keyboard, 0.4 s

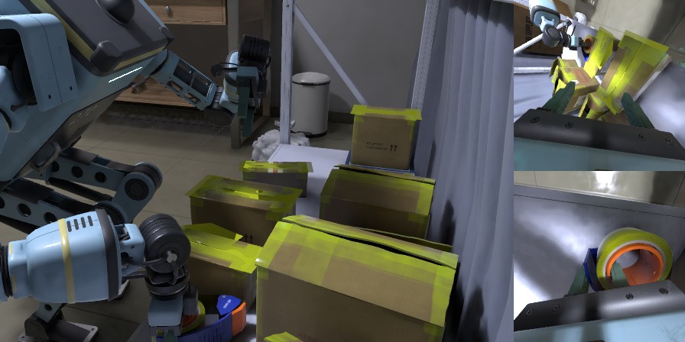R -143 571 558, 0 100 0, -4 0 100, 33. L -29 299 969, -10 70 -71, 9 72 69, 85. Base. Camera 899, 0 40 92, 100 0 0

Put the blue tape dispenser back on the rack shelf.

R> z21
